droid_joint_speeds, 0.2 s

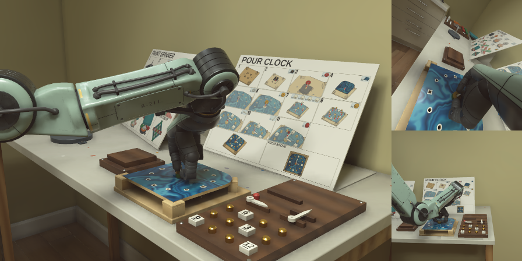R joints 1 28 75 38 -102 -84, 619 112 857, -1 0 -100, -2 100 0, 8, tips 22 36 128, 24 74 130, 8 53 88, -13 49 78. Torso joints 677. Camera 396 -686 1164, 29 93 -24, 95 -30 0

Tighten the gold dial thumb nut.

[0.00, -0.51, 0.80, -0.29, 0.70, 1.43, 1.00, -0.001, 0.011, -0.003, 0.000, 0.000, 0.000, -0.004, 0.000, -0.008, 0.000, 0.003, -0.008, 0.000]
